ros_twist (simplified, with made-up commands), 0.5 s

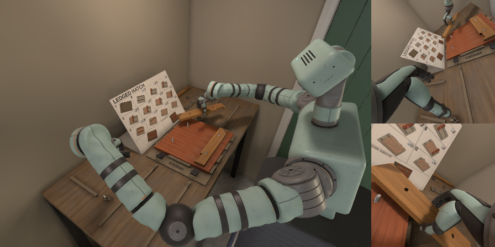R 605 -234 93, 0 -1 -100, 83 -55 0, 45, tips 12 10 104, 18 67 105, 3 67 105. L 618 354 212, 0 -1 -100, -58 82 -1, 74, tips 12 4 104, 18 -82 105, 3 -83 105. Base. Camera 191 628 713, 41 -68 -60, -85 -52 1

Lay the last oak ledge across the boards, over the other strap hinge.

right_twist: {linear: {x: 0.042, y: 0.201, z: 0.036}, angular: {x: 0.00, y: 0.01, z: 0.70}}
right_gripper: {position: 0.030}
right_thumb: {thumb_x: 0.000, thumb_y: 0.000, thumb_z: 0.000}
right_index: {index_x: 0.000, index_y: 0.000, index_z: 0.000}
right_middle: {middle_x: 0.000, middle_y: 0.000, middle_z: 0.000}
left_twist: {linear: {x: 0.000, y: 0.001, z: 0.000}, angular: {x: 0.00, y: 0.00, z: 0.00}}
left_gripper: {position: 0.074}
left_thumb: {thumb_x: 0.000, thumb_y: 0.000, thumb_z: 0.000}
left_index: {index_x: 0.000, index_y: 0.000, index_z: 0.000}
left_middle: {middle_x: 0.000, middle_y: 0.000, middle_z: 0.000}
cmd_vel: {linear: {x: 0.000, y: 0.000}, angular: {z: 0.000}}
